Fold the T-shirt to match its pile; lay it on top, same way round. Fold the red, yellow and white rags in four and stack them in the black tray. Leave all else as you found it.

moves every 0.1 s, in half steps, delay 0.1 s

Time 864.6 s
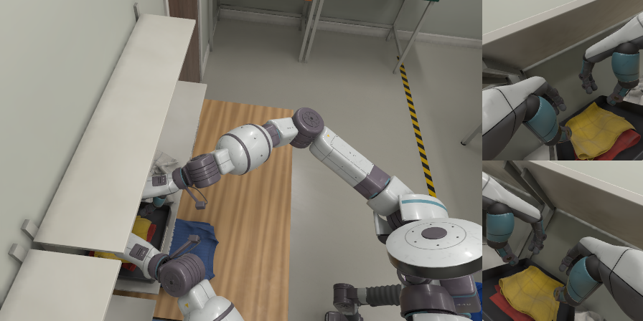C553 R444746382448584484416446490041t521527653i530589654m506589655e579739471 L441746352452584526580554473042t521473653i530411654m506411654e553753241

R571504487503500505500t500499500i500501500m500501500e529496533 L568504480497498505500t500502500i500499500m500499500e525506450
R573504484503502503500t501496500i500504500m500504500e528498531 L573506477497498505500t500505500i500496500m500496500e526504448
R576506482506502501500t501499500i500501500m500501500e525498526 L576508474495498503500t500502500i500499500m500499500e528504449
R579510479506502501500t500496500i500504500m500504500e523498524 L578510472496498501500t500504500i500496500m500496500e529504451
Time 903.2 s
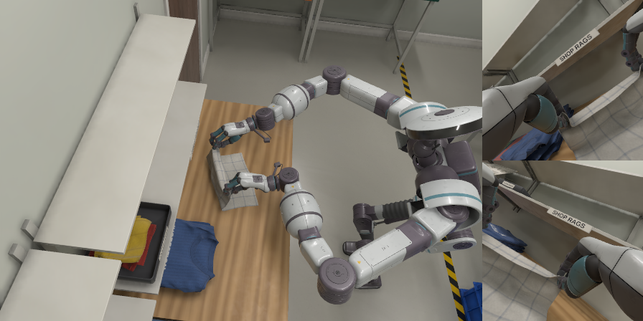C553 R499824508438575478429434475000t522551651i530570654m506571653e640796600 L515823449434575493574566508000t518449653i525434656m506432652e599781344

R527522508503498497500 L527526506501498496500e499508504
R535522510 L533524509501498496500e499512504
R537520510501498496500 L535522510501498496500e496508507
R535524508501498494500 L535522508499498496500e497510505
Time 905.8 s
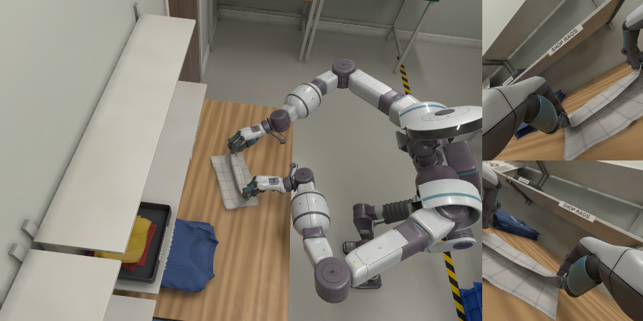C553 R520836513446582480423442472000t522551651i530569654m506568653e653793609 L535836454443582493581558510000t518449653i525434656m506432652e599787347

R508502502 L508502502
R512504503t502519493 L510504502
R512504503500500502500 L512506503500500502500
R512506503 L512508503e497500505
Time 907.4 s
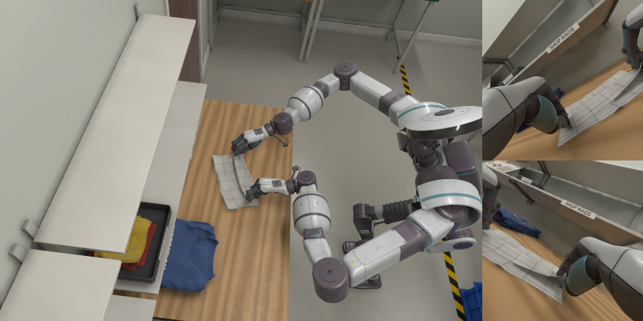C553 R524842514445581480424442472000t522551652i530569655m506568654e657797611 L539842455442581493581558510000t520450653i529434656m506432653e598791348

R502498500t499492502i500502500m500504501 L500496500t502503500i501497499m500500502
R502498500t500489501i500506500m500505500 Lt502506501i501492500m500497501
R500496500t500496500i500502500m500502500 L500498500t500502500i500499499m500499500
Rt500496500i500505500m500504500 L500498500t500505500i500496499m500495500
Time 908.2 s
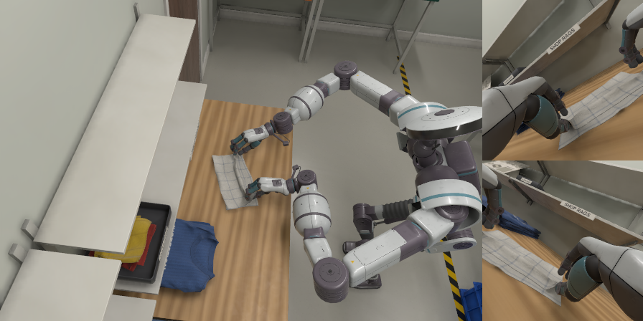C553 R524841514445581480424442472020t521538653i530578655m506578654e657797611 L539841455442581493581558510013t521458653i530425654m506425655e598790348

R500496500t500498500i500502500m500502500 Lt500502500i500499500m500498500
Rt500495500i500505500m500505500 L502498500t500504500i500496500m500496500
R500498500t500493500i500506500m500507500 L502498500t500507500i500494500m500494500e498492502
Rt500492500i500507500m500508500 L500498500t500510500i500491500m500491500
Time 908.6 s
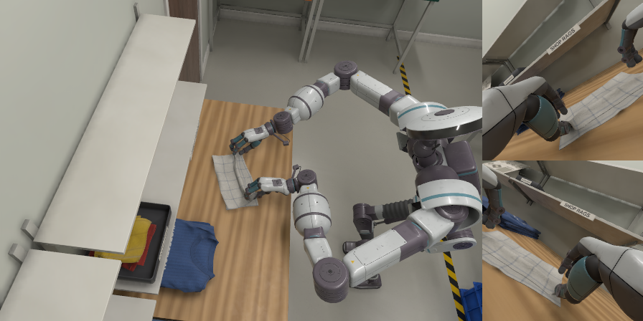C553 R524840514445581480424442472030t521533653i530583655m506583654e657796611 L539840455442581493581558510022t521463653i530421654m506421655e598790348

R502500500m500505500 L500498500t500509500i500491500m500491500
R506500501 L506500501
R512500503i500501500 L512500503t501500500i500500501m500500499
R517500506i500501500m500501500 L518500504t500502500i500499500m500499500
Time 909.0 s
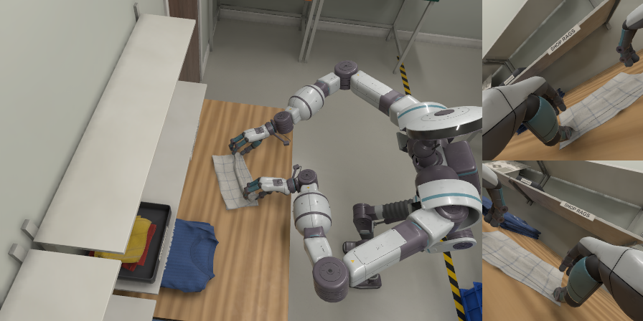C553 R525840515445581480424442472040t521528653i530588655m506588654e658796611 L540840455442581493581558510039t521471653i530412654m506412655e598789348

R523500507t500499500i500501500 L523500505i500499500m500498500
R527498508i500501500 L527500506i500498500
R529498507t500499500i500501500m500501500 L527498506i500498500e498504510
R527498506 L527498508t500501500m500499500e495498511
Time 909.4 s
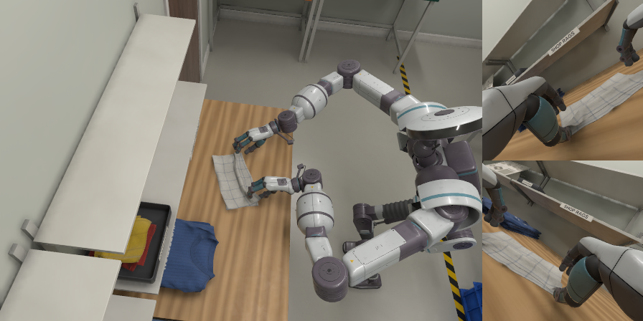C553 R530840516445581480424441472042t521527653i530589655m506589654e662796613 L545840456442581493581558510041t521473653i530411655m506411654e598791349

R525498506t501498500i500501500m500502500 L527498508t500502500i500498500m500499500e495500511
R526496504i500501500m500501500 L525494508m500499500e496502509
R524488503500500498500t500498500i500502500m500502500 L523488507t500502500i500498500m500498500e495500511
R522474501501500494500 L523474509501500494500e495488505
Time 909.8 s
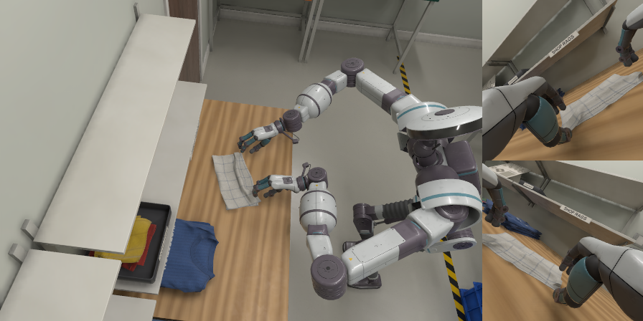C553 R536839517445581480424442472045t521525653i530590655m506591654e667795616 L551839458442581493581558510044t521474653i530410655m506410654e597791351

R520462500502502492500t500498500i500502500m500502500 L521464509500502490500t500502500i500498500m500498500e496480501
R516456500504502491500 L513456505500504490500e498474498
R513456497505504489500t500498500i500502500m500501500 L503456503500504490500t500502500i500498500m500498500e500472490
R510456492503508488500m500501500 L493454503501508488500i500499500m500499500e504468482
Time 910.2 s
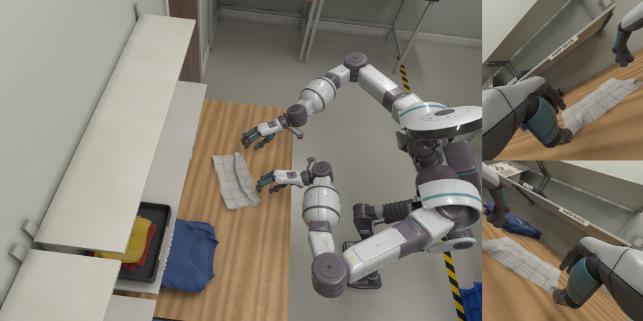C553 R540830517450585483420447472049t521523653i530593655m506593654e667786618 L555830460448585495585552509049t521476653i530407655m506407654e597786350

R508456490503510486500t500498500i500502500m500502500 L485456503499512485500t501502500i500498500m500498500e508466475
R505454487503514486500i500501500 L477454503499516485500i500499500m500499500e511462468
R504452484503516486500t500498500i500501500 L469452501501520488500t500502500i500499500m500499500e517460463
R502456482503518486500 L467456501501520488500i500499500e517464461
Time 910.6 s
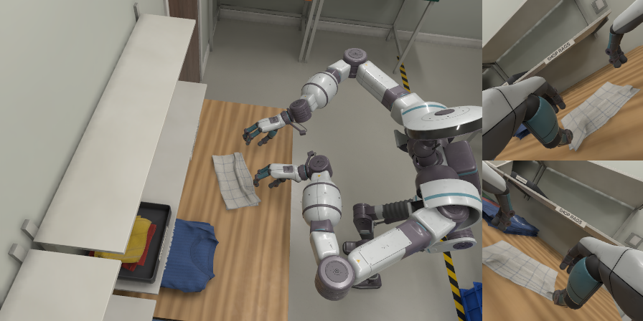C553 R542820515457590489413456480052t521522653i530594655m505595654e662780616 L550820461456590500590544498052t522478653i530406655m506406655e599778345

R502462482503516488500 L467462501501520488500t500501500e517472471
R501472486504512493500 L473472502502516490500e513478476
R498480491503508495500 L479480501503510495500
R499490496 L490490500
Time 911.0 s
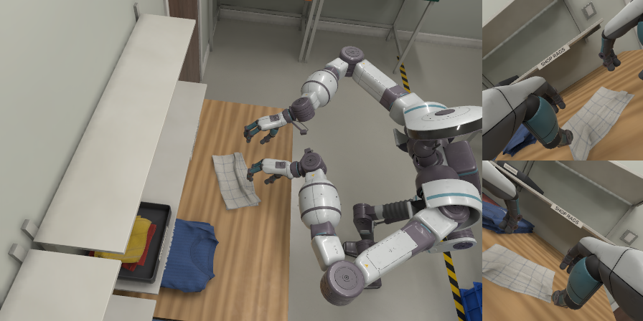C553 R542814512462593495408462487053t521521653i530594655m505595654e656776613 L545814461463593505592537488053t521479653i530405655m506405655e601773340

R498496498500502498500 L496496499500502500500
R500500500
hold
Ri500501500m500501500 L498500500m500499500
R500500498500502500500 L494500501502504500500
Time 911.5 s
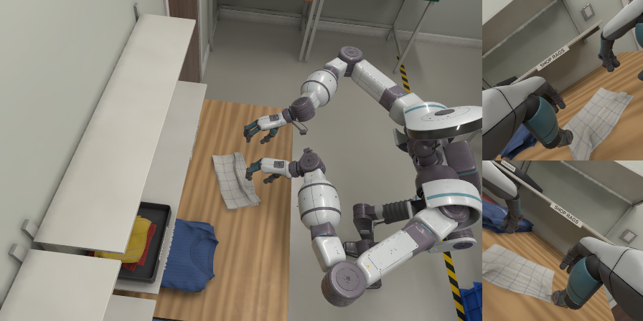C553 R542813512463593495408463488053t521521653i530594655m505595654e655776612 L544813461463593505592537487053t521479653i530405655m506405655e602772339

R501500496498506498500 L487500501502510498500
R502500492497510497500 L479500501501514496500
R505500489497512495500 L473500502501518494500t500501500
R505502487497514495500 L467502503502522492500
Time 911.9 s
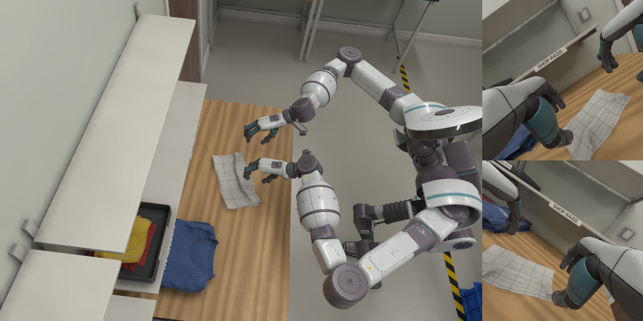C553 R543813511464593496407464494054t521521653i530595655m505596654e652777611 L541813462465593508591535480054t521479653i530405655m506405655e603773337

R503502486497516495500e473494484 L467502503504524493500e513492480
R501504486497516493500 L464502504504526493500
R502502484497518493500t500499500 L466502505501526494500i500499500
R502504484497518493500 L468504505501526494500
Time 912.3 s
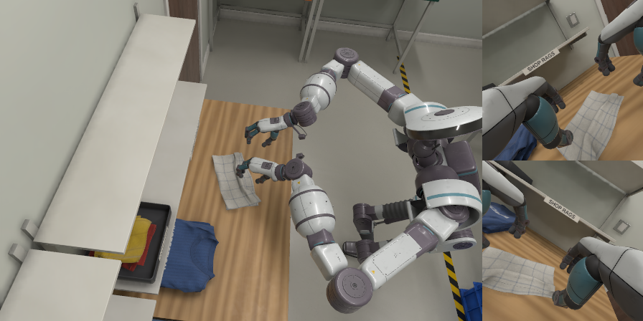C553 R544814508468595497405468506054t521521653i530595655m505596654e646776607 L534814463473595515588531464054t521479653i530405655m506405655e605771334

R501504486497518495500 L468504507502526492500
R499504485497518495500 L468504507502526492500
R498504483495518495500i500501500m500501500 L470504508501526494500t500501500m500499500e497488505
R498506483495520495500 L472504508501524494500e497486505
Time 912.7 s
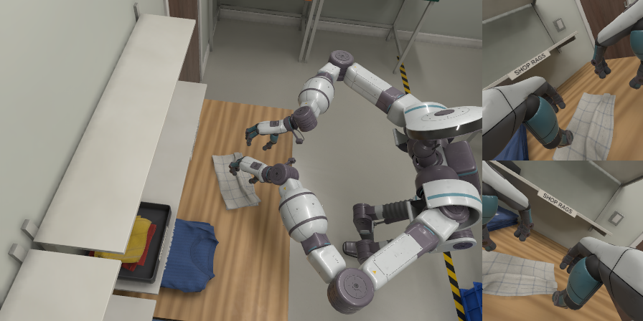C553 R544815505472596499406473520055t521520653i530595655m505596654e640777602 L528815464481596519581526448055t521479653i530404655m506404655e605769334

R498506483497520495500 L474504508502524492500e494490509
R498508483497520495500 L475506509502526492500e491494514
R496508483497520495500 L475508509499526494500
R494508480497522497500 L475508511499526496500
